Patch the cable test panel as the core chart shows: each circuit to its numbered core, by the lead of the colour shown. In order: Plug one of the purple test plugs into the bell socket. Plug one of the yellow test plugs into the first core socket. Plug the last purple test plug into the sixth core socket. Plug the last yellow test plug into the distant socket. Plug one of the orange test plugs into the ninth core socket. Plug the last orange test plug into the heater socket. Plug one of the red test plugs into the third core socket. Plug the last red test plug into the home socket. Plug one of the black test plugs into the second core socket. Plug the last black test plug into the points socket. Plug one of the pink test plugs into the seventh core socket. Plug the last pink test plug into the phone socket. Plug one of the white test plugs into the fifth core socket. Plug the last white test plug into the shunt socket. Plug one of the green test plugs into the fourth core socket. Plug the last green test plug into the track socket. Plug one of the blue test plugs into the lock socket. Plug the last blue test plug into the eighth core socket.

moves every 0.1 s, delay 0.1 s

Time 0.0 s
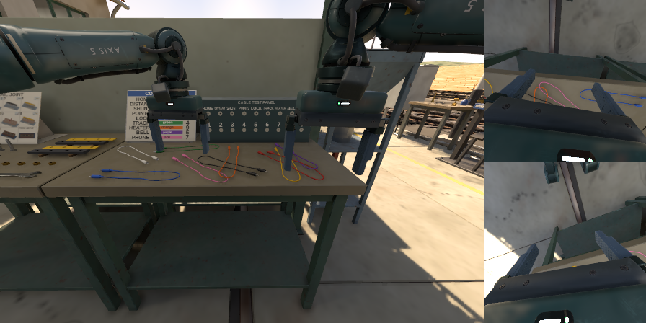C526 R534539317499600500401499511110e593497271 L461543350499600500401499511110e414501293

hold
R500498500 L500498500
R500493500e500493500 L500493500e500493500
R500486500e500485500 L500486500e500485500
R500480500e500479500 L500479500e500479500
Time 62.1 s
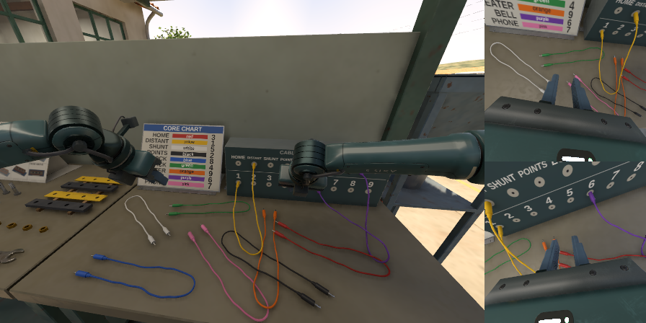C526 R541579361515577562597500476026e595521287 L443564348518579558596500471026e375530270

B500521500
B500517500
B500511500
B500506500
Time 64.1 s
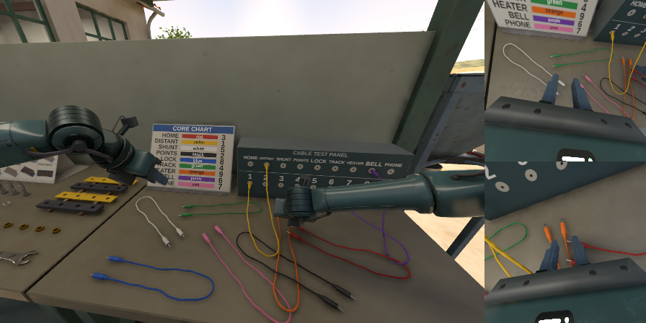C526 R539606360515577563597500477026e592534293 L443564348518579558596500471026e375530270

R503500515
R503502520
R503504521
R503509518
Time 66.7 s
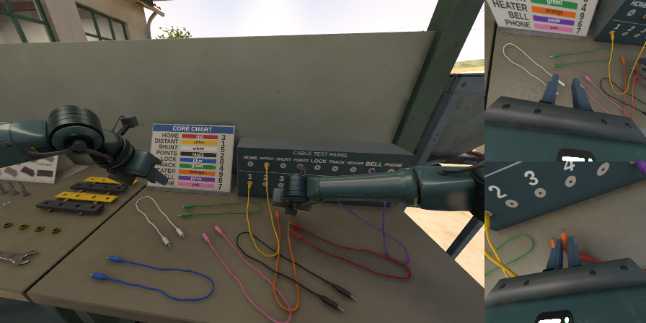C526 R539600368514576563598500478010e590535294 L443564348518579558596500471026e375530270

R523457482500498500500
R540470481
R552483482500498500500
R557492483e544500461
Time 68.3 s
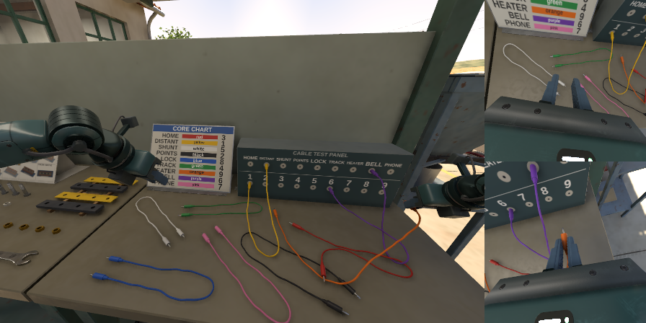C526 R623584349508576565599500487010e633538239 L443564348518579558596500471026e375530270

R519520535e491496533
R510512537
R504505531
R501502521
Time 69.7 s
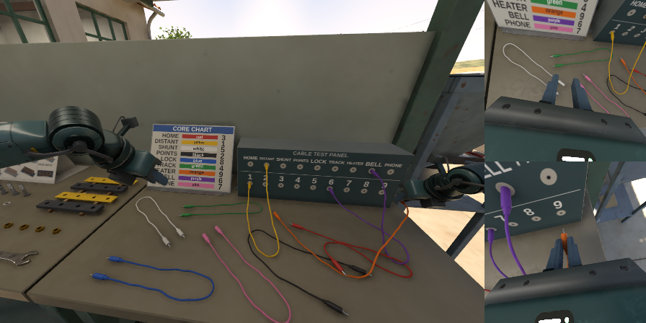C526 R631592367508576565599500489010e627538257 L443564348518579558596500471026e375530270

R502514517
R503510516
R502506514
R501503511
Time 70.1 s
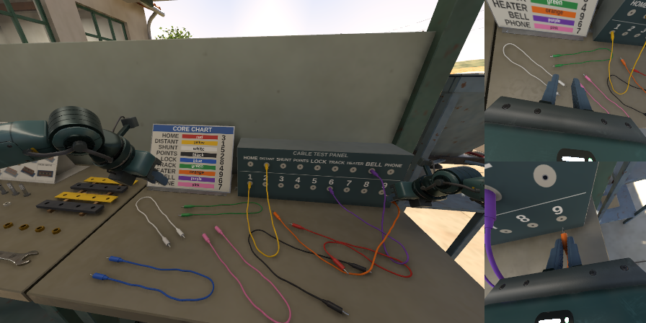C526 R632598374508576565599500489010e623540265 L443564348518579558596500471026e375530270

R501501508
R501499507
R501499506
R500500505
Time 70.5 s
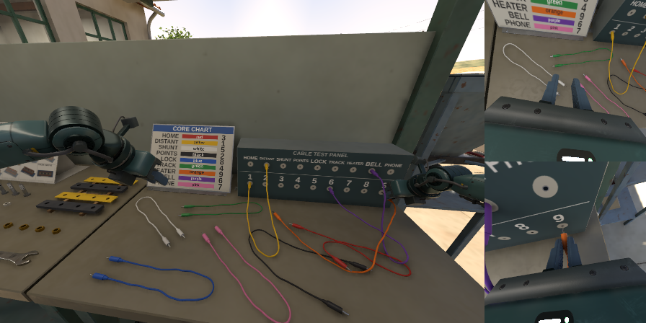C526 R632599378508576565599499489010e621542269 L443564348518579558596500471026e375530270

R501501504
R500500503
hold
hold
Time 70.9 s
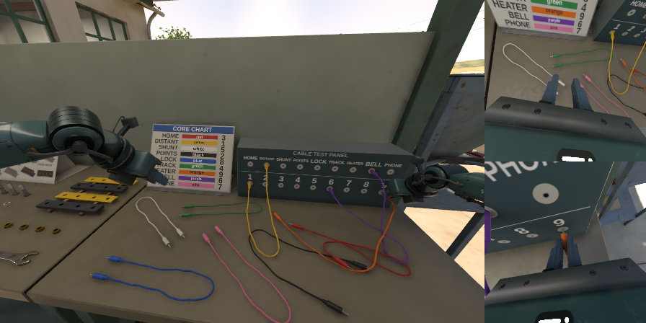C526 R632599379508576565599499489010e620542271 L443564348518579558596500471026e375530270

R500499505
R501499508
R501500510
R500500510
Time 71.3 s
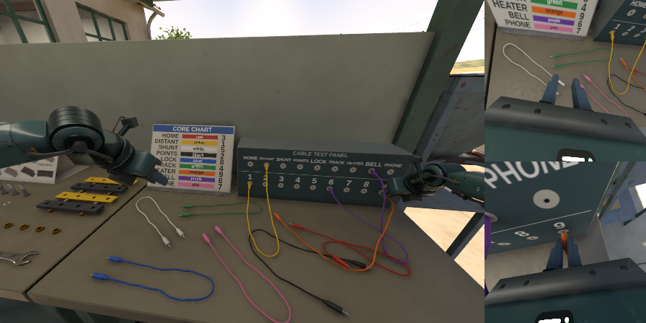C526 R633599381508576564599499489010e619543272 L443564348518579558596500471026e375530270

R501500511
R501499511
R501499510502500500500
hold
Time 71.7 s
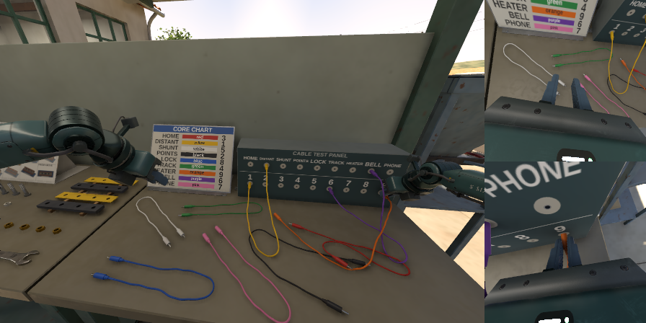C526 R633599383508577563599500489010e617544275 L443564348518579559596500471026e375530271

hold
R500499506
R500500504
R500500501
R499500499502500500516
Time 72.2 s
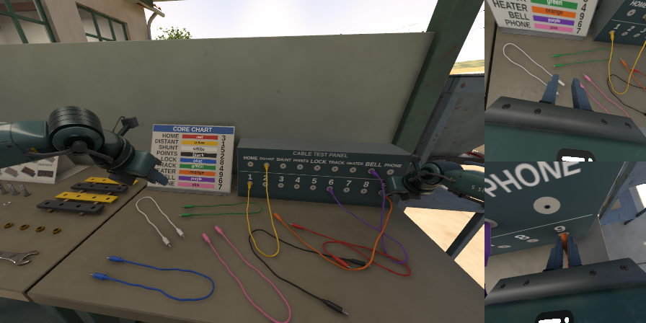C526 R633599382508577564599500488010e617544274 L443564348518579558596500471026e375530271

hold
hold
hold
R500499497
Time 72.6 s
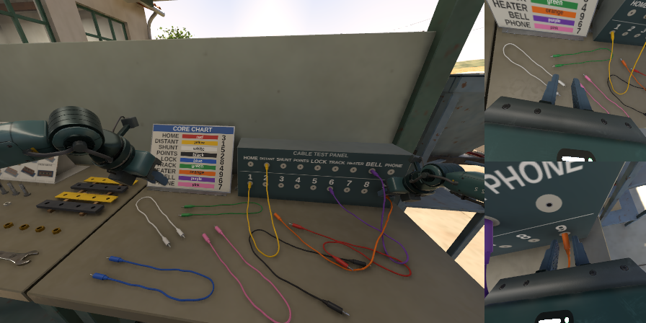C526 R632599382508575565599500488026e618543273 L443564348518579558596500471026e375530270

R499491488
R498481478
R497470468e519480466
R495462464e518478461
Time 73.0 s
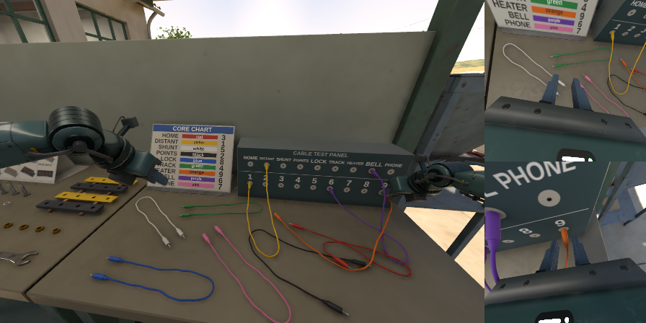C526 R632595377508575565599500488026e622540267 L443564348518579558596500471026e375530270

R491454468499499500500
R484452475499497500480
R468465482500494500500
R451482485500491500500
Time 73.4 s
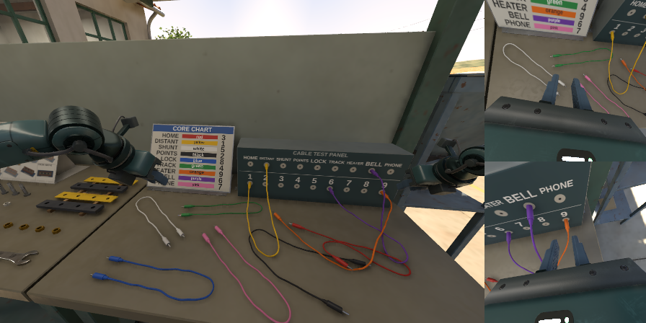C526 R628577364507575565600499490026e628533253 L443564348518579558596500471026e375530270

R443497488500490500500
R440504490500489500500
R439511491500489500500e497496506
R440516492500489500500e495495510
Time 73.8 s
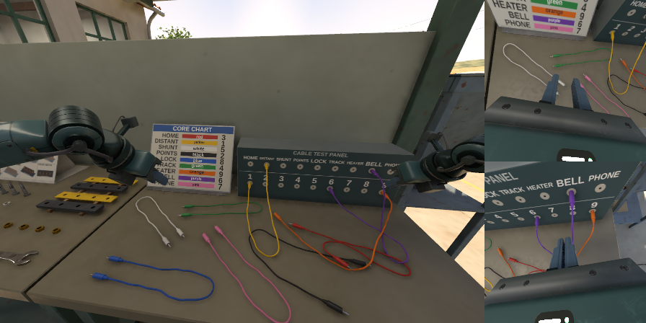C526 R606573358498575566600499504002e629532250 L443564348518579558596500471026e375530270

R442519494500489500500e494496514
R444522495499489500500
R444524497500489500500
R444525498500490500500
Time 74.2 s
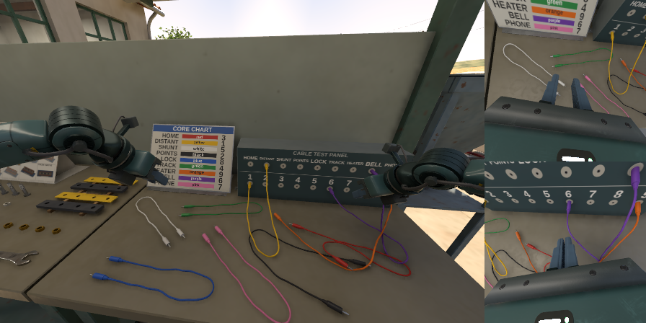C526 R582581355488575565598499519002e626530255 L443564348518579558596500471026e375530270

R442519499500490501500e484497528
R441512499500489500500e480494530
R441502500500489500500e477493530
R441498502500489500500e475493530
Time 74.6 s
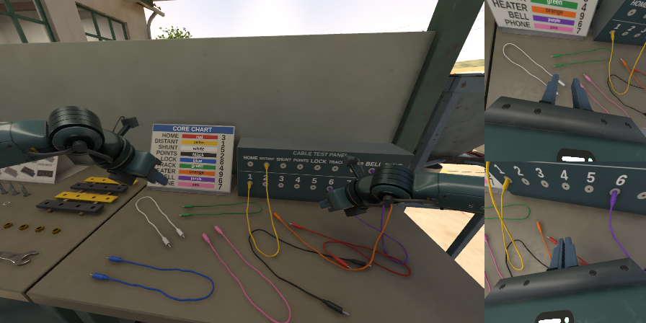C526 R558589354479576562594499534002e620529267 L443564348518579558596500471026e375530270

R455511508500491500500
R471528513500494500500
R486538513
R494536512501499500524
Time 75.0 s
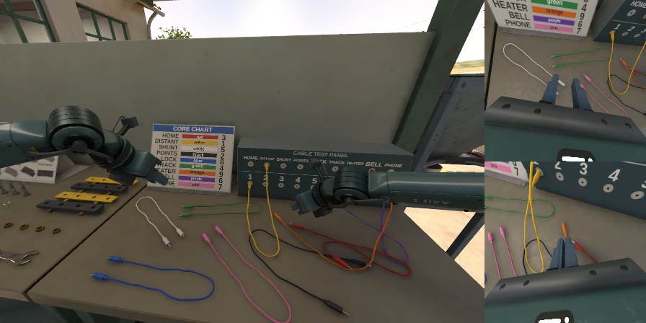C526 R538594357471576559589498546002e610530279 L443564348518579558596500471026e375530270

R497527509e494514509
R498518506e494508507
R499508503
R500503500
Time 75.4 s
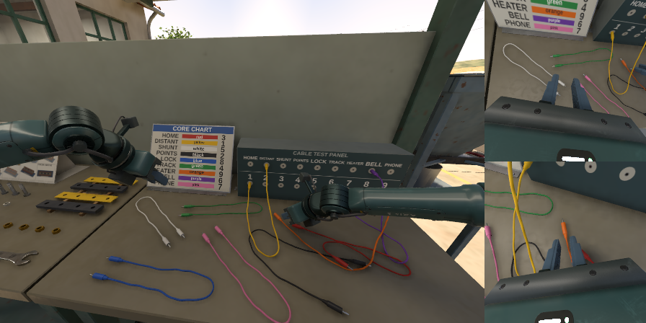C526 R536606361471575559589498546024e606536284 L443564348518579558596500471026e375530270

hold
hold
hold
R497500507499500501500
R493500513498500502500
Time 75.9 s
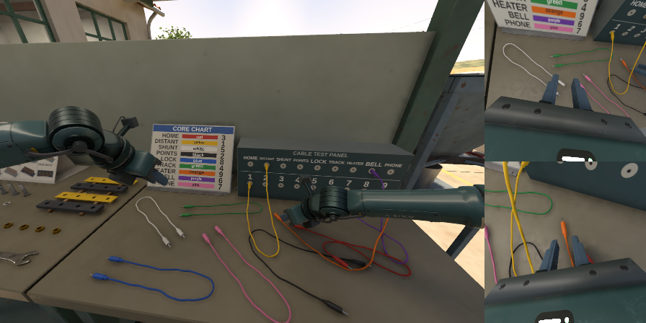C526 R536607361471575559589498546026e606537284 L443564348518579558596500471026e375530270

R490501517498499501500
R490503518
R491508516
R493514512499500500500
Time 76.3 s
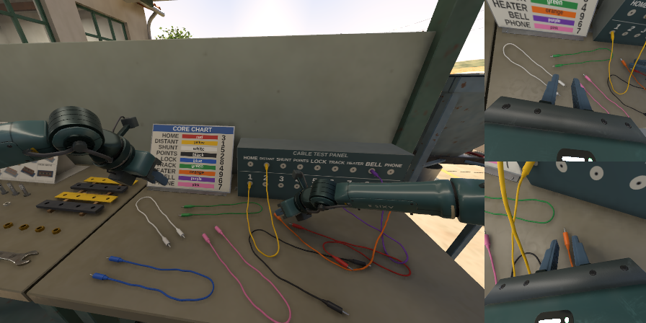C526 R532608368469576557588501547026e601537288 L443564348518579558596500471026e375530270

R497518506
R499518502
R501515500
R500511500e497503502
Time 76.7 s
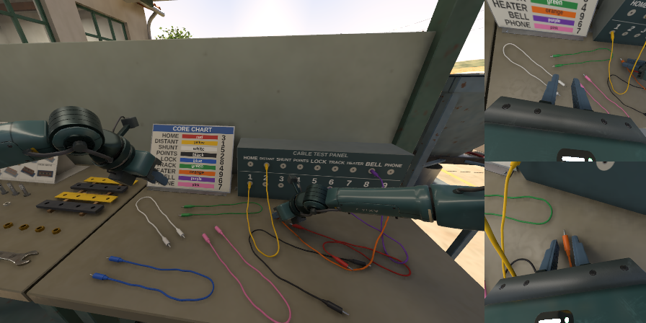C526 R530615371469577556588501547026e597542291 L443564348518579558596500471026e375530270

R500506500
hold
hold
R500502500500500499474
hold
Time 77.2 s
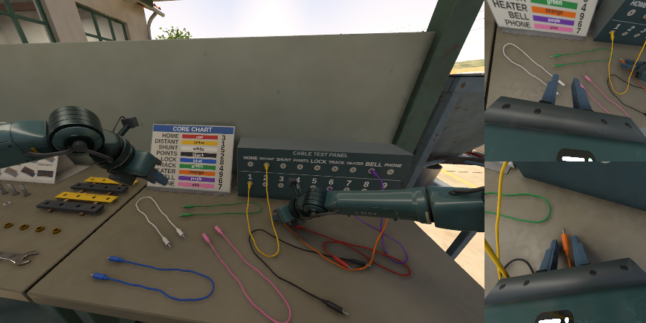C526 R531616371469576557588501547026e596542292 L443564348518579558596500471026e375530270

hold
hold
hold
hold
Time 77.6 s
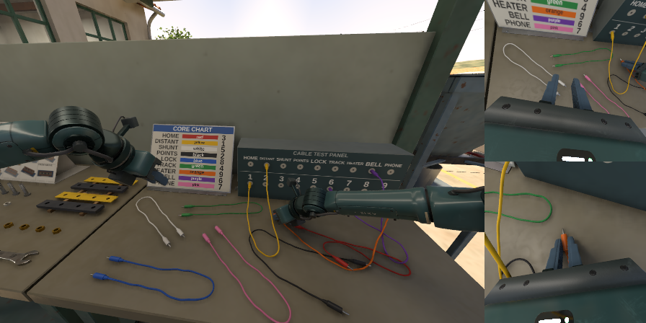C526 R530616370469577556588500547011e596542292 L443564348518579558596500471026e375530270

hold
hold
R501492499
R502481496
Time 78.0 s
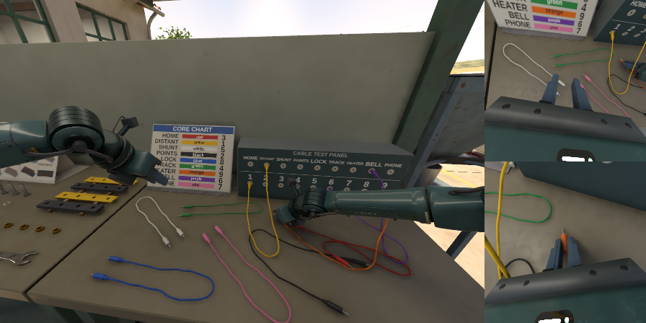C526 R530616371469577557588500547011e596542292 L443564348518579558596500471026e375530270

R502468484500502500500
R504465468500504500500
R506465456501505500500e526477476
R509468451500506500500e525479474
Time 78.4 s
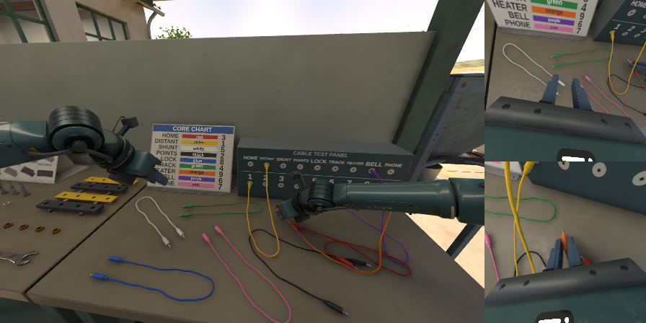C526 R532605364471577558589500545011e602536287 L443564348518579558596500471026e375530270

R513468451500507500500e527481470
R519465454500507500500e527483466
R527463460500507500500e528485461
R534464467499507500500e529489456
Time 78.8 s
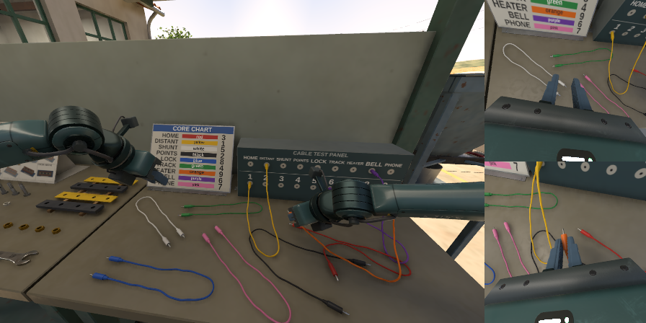C526 R537591344477576561593500536011e613528275 L443564348518579558596500471026e375530270

R543469475499507500500e530496451
R551474479499507500500e529507448
R557481482500507500500e527514445
R559486485500507500500
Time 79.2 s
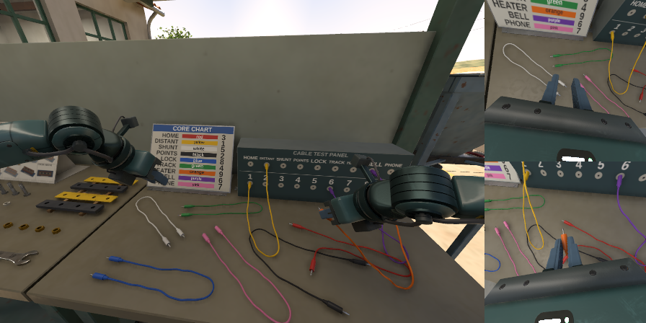C526 R554578332483576563596500527011e625527255 L443564348518579558596500471026e375530270

R559491487500506500500
R561493488499507500500
R561494490499507500500
R560495493500507500500
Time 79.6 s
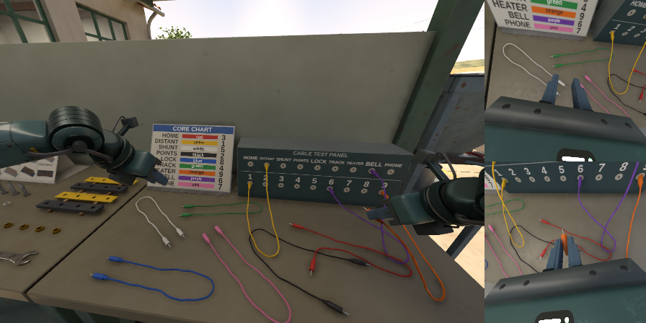C526 R579573327489576564598500517011e633537233 L443564348518579558596500471026e375530270

R561494500500508500500
R556494509500509500500
R535493529500509499500
R510494547500508499500e496469540
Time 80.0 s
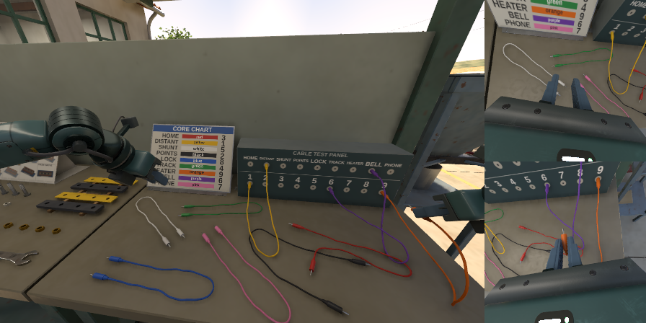C526 R604570327495576565600501506011e634545223 L443564348518579558596500471026e375530270

R492498558500508499500
R485502560501507499500
R482508558501506499500
R483511556501506500500e477481554
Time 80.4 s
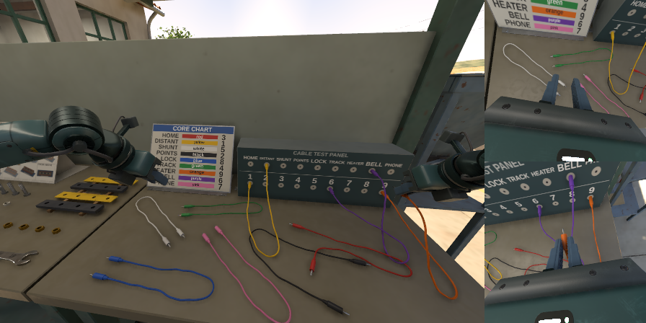C526 R605570348503576565600500495011e631532243 L443564348518579558596500471026e375530270

R487513550501505500500e477488546
R493513541e480497538
R497512531501501500500e485501527
R499509521
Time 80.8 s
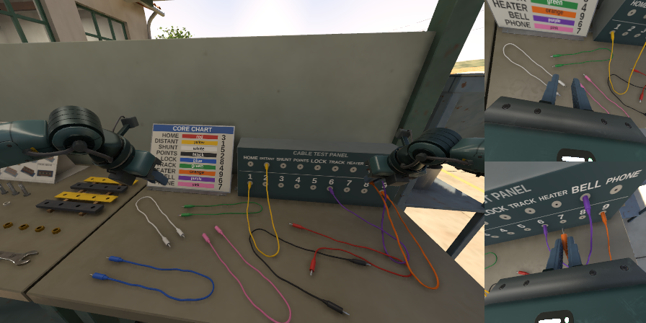C526 R600575369508576565599500489011e622527262 L443564348518579558596500471026e375530270

R499504510
hold
R499499501
hold
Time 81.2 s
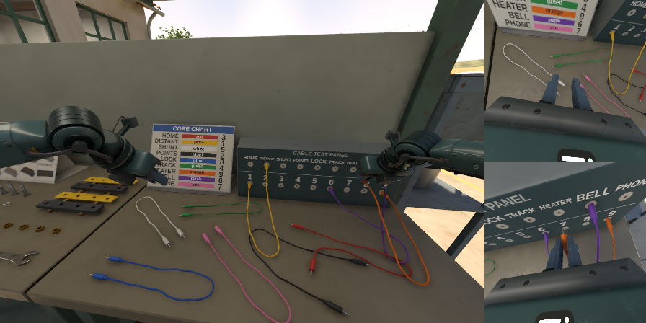C526 R600577374508576565599500489011e619528267 L443564348518579558596500471026e375530270

hold
hold
R500500506
R500499511
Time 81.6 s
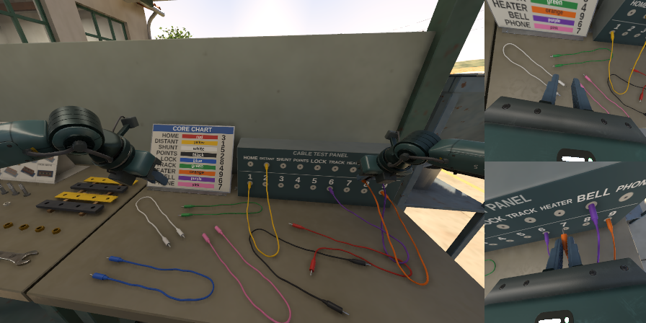C526 R600577374508575565599500489011e619528267 L443564348518579558596500471026e375530270

R501499514
R501499513
R501500511
R501500508
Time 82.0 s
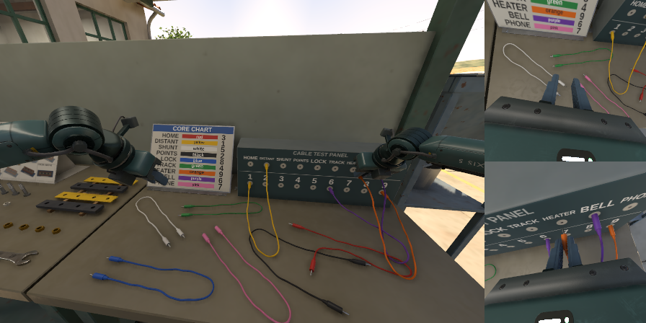C526 R600577380507576565599500489011e616528271 L443564348518579558596500471026e375530270

R501500507
R501499506
R501499505
R501500505
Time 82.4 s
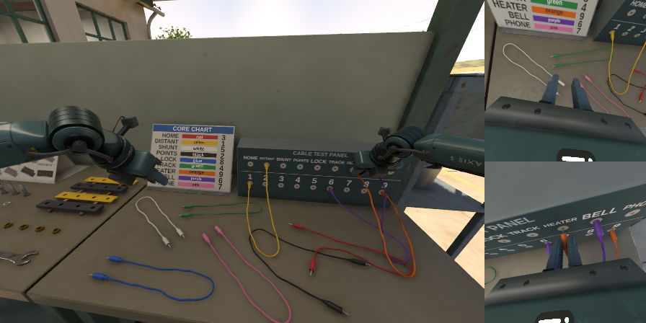C526 R600576383508576565599500489011e614529274 L443564348518579558596500471026e375530270

hold
hold
hold
hold
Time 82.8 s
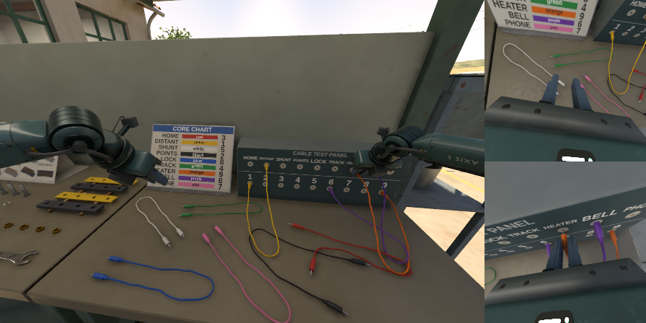C526 R601577384508576565599500488011e614529275 L443564348518579558596500471026e375530270

hold
R500500505
R501500508
R501500511
R501500511
R501500513
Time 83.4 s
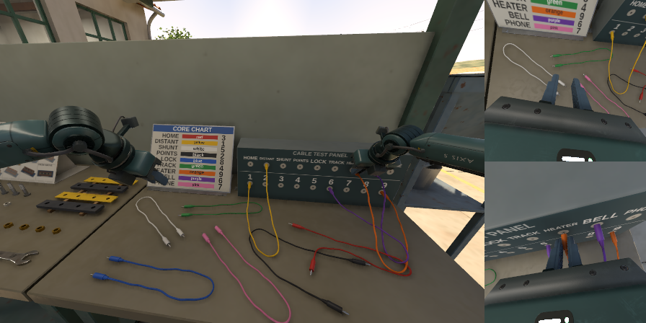C526 R601576385508576564599500488011e612530277 L443564348518579559596500471026e375530271

R502500514
hold
R501500510
hold
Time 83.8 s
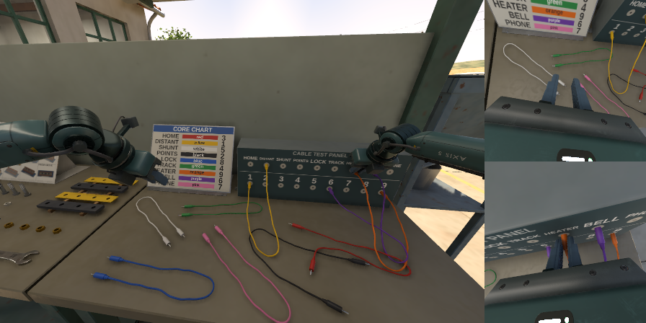C526 R601577387508577563599500488011e611530279 L443564348518579559596500471026e375530271

hold
R501500507
R500500504
R500500502
R499500500502499500515
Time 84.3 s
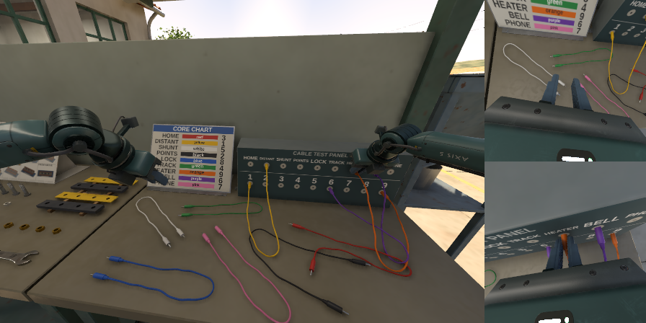C526 R601576386508577564599500488011e611530278 L443564348518579558596500471026e375530270

R499500499
R500500499501500500500
hold
R500499498
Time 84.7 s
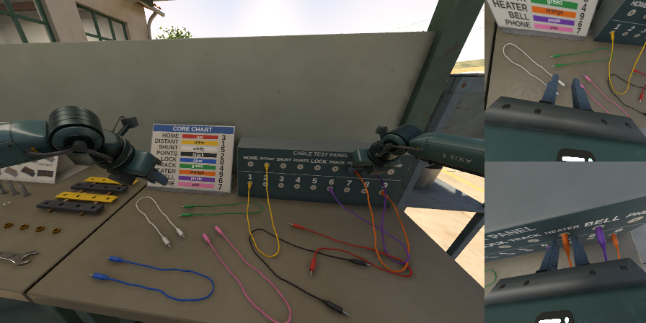C526 R601576386507576565599500489026e612530277 L443564348518579558596500471026e375530270

R499492490
R497484479
R492478466500496500500e518487471
R485480460500490500500e521491466
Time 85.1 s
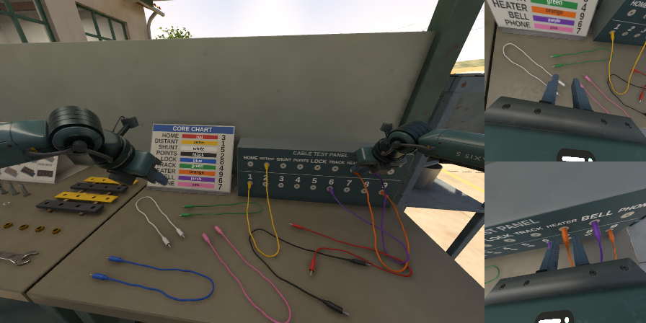C526 R600572380507575565599500489026e615528273 L443564348518579558596500471026e375530270

R475495466500481500500e518501473
R466512476500472500481
R462519483499467500500
R461519484499466499500
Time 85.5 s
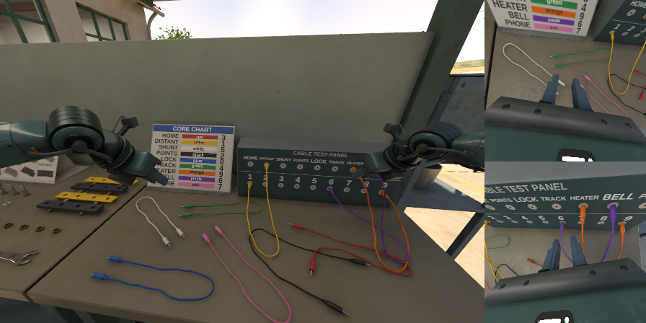C526 R589572367487575565598499520016e623528261 L443564348518579558596500471026e375530270

R462520485500467499500
R462525485500467500500
R462531484500467500500
R463535484500467500500
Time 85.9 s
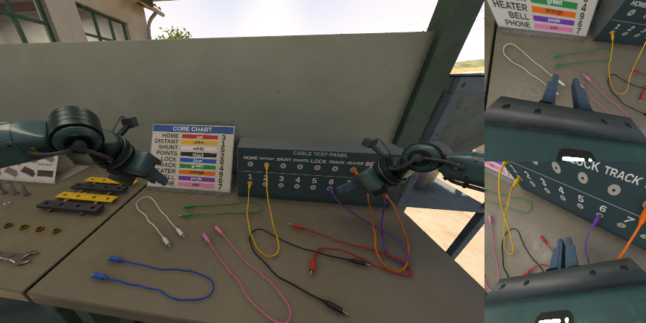C526 R573581360460576552578498563003e624535262 L443564348518579558596500471026e375530270

R466538486500470500500
R470540488500473500500
R479538494500484500500
R487535500500493500523e492513512
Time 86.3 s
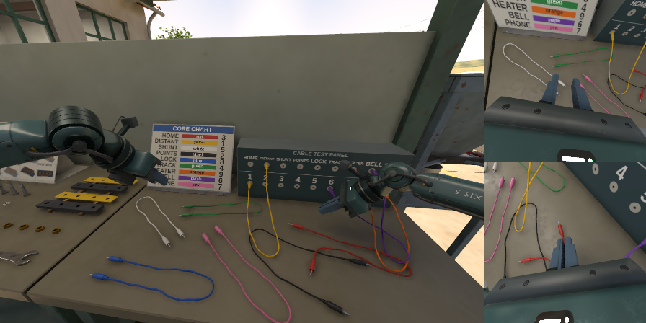C526 R559597355443576532547498588003e622544268 L443564348518579558596500471026e375530270

R493525504e494506508
R496516503e496504506
R498508501
hold
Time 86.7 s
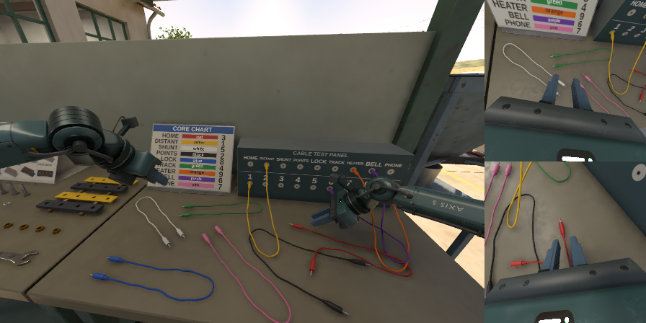C526 R556607356442576530545498589025e619548272 L443564348518579558596500471026e375530270

hold
hold
R494499503499500500500
R487500505498499500500
R481501507
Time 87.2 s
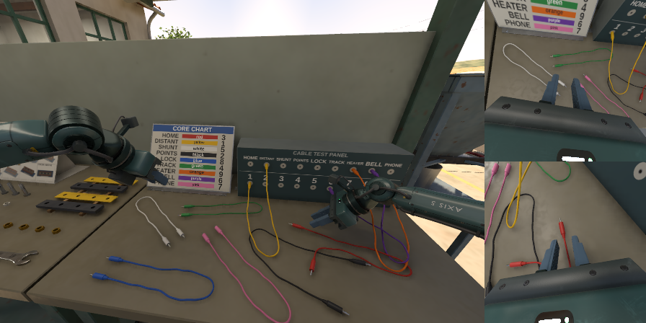C526 R556607356442576530545499589026e618548273 L443564348518579558596500471026e375530270

R480503507499498500500
R483508506
R487514504500499499500
R493518502
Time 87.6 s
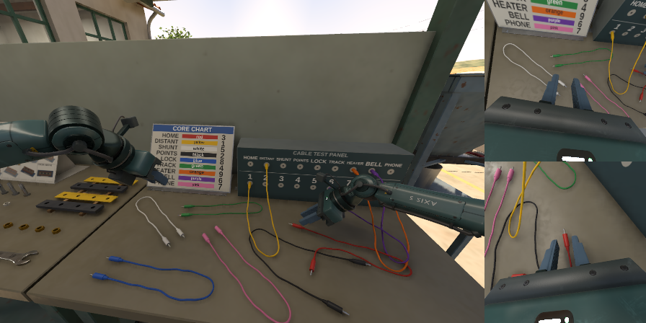C526 R548608359442576527543500590026e614549278 L443564348518579558596500471026e375530270

R497517501
R501515500
R501511500
R500506500
